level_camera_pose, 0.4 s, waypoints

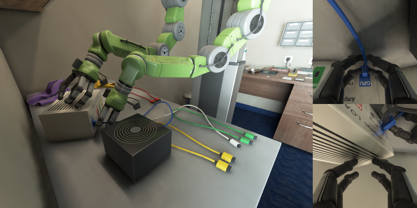R -300 184 450, -42 70 -58, 81 -1 -59, 32, tips 18 -23 146, 18 24 146, -18 24 147, -18 -24 146. L -206 288 458, -53 83 -15, 19 -5 -98, 7, tips 19 12 146, 18 -11 146, -18 -14 144, -18 15 145. Base. Camera 325, -1 41 91, 100 2 0
R425546362458570442581499441032t500500500i500500500m500500500r500500500 L448572364447583485519495402007t500500500i500500500m500500500r500500500 B500500500

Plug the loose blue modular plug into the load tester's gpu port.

R425549362459571442581499441039t501497501i500504502m500499500r500500501 L448572364447583485519495402023t500508500i500491500m500493503r500505502
